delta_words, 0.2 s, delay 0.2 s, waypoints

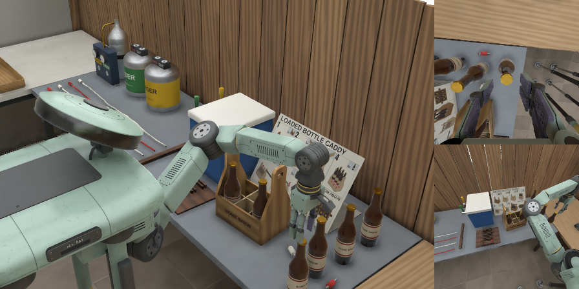R 248 994 1144, 0 100 0, -73 0 -68, 52. Base. Camera 1261, 0 53 85, 100 0 0

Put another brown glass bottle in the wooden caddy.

R left 1 down 29 tipaway 0 B499500500
